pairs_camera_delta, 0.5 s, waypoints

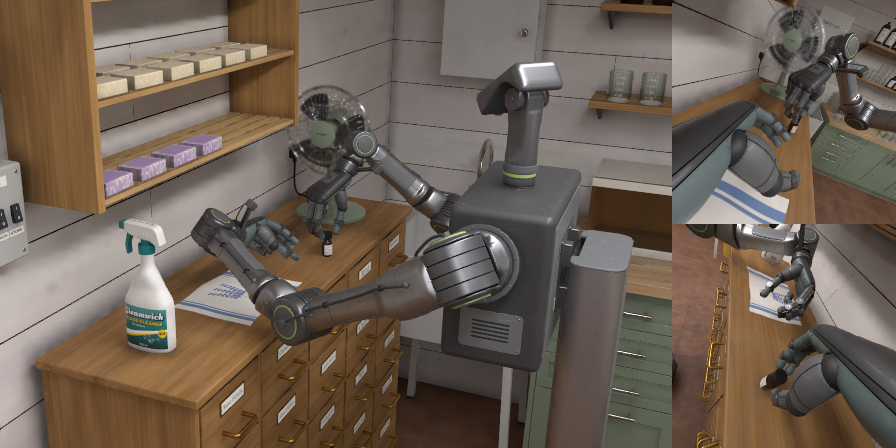R -22 18 2205, -1 94 33, -84 17 -52, 32, tips 18 31 148, 28 81 149, 7 80 149, -12 48 75, -26 47 68. L -108 61 2047, 80 50 33, 11 41 -90, 50, tips 18 -22 148, 28 -89 149, 7 -90 149, -12 -48 79, -26 -47 71. Camera 814, 2 -94 -33

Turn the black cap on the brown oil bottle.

R: position x=-1 y=+0 z=+0 rotation rx=+0.1 ry=-26.1 rz=-8.5 grip=-13 thumb thumb_x=+0 thumb_y=+7 thumb_z=+0 index index_x=+0 index_y=-8 index_z=+0 middle middle_x=+0 middle_y=-8 middle_z=+0 ring ring_x=+0 ring_y=-1 ring_z=+4 little little_x=+1 little_y=-1 little_z=+3 | L: position x=+0 y=+0 z=+0 grip=+1 thumb thumb_x=+0 thumb_y=+0 thumb_z=+0 index index_x=+0 index_y=+0 index_z=+0 middle middle_x=+0 middle_y=+0 middle_z=+0 ring ring_x=+0 ring_y=-1 ring_z=+0 little little_x=+0 little_y=+0 little_z=+1
